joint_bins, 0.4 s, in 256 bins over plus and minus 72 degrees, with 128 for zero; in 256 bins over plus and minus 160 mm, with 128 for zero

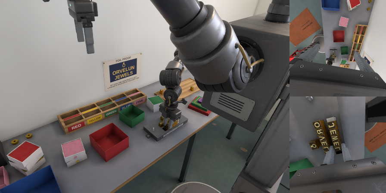R joints 75 -13 -118 95 -67 -16 -67, 332 48 44, 0 0 -100, -100 7 0, 24. L joints 157 40 -144 104 -79 44 -151, 447 402 527, 0 0 -100, 96 -27 0, 110. Torso joints 844. Base. Camera -70 665 703, 57 -60 -55, -70 -71 4

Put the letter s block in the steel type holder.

130 128 129 130 127 129 130 74 128 128 128 128 128 128 128 255 128 128 128 128
